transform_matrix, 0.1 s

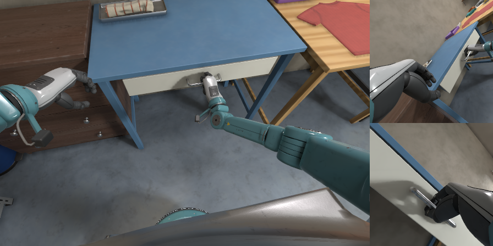R 681 -198 694, 86 0 -50, 50 0 86, 0, tips 14 40 123, 20 46 123, 5 45 122. L 502 179 895, 32 -19 -93, -81 46 -37, 22, tips 15 -28 124, 21 -66 125, 4 -65 125. Base. Head -12 60. Camera 170 -13 1255, 49 -10 -87, -20 -98 0
right matrix: -0.004 0.505 0.863 0.681 1.000 0.001 0.004 -0.198 0.002 0.863 -0.505 0.694; gripper: 0.000; thumb: 0.014 0.040 0.123; index: 0.020 0.046 0.123; middle: 0.005 0.045 0.122
left matrix: -0.495 -0.808 0.321 0.502 -0.869 0.458 -0.188 0.179 0.005 -0.372 -0.928 0.895; gripper: 0.022; thumb: 0.015 -0.028 0.124; index: 0.021 -0.066 0.125; middle: 0.004 -0.065 0.125
base: 0.000 0.000 0.000
head: -0.201 1.052

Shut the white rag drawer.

right matrix: -0.005 0.509 0.861 0.690 1.000 0.002 0.005 -0.199 0.000 0.861 -0.509 0.695; thumb: 0.019 0.068 0.110; index: 0.019 0.031 0.115; middle: 0.005 0.041 0.120
left matrix: -0.495 -0.808 0.320 0.502 -0.869 0.458 -0.188 0.179 0.006 -0.371 -0.928 0.895; thumb: 0.015 -0.028 0.125
head: -0.199 1.049
